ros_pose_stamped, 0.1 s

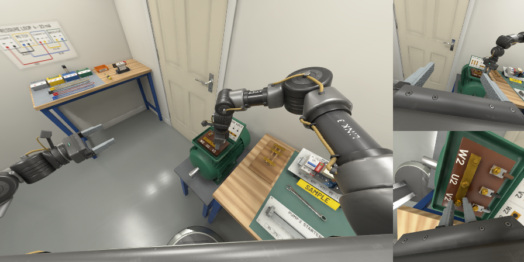R 551 -136 76, 0 0 -100, 97 -25 0, 21. L 490 348 262, 71 -71 -7, -70 -71 5, 110. Camera 129 -3 658, 68 -3 -74, -4 -100 0
right_pose: {position: {x: 0.5509, y: -0.1357, z: 0.0757}, orientation: {x: -0.791, y: -0.611, z: 0.001, w: 0.001}}
right_gripper: {position: 0.0210}
left_pose: {position: {x: 0.4902, y: 0.3477, z: 0.2623}, orientation: {x: 0.682, y: -0.264, z: 0.624, w: 0.275}}
left_gripper: {position: 0.1100}

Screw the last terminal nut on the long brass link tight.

right_pose: {position: {x: 0.5511, y: -0.1358, z: 0.0752}, orientation: {x: -0.596, y: -0.803, z: 0.002, w: 0.001}}
left_pose: {position: {x: 0.4900, y: 0.3480, z: 0.2624}, orientation: {x: 0.682, y: -0.264, z: 0.624, w: 0.274}}
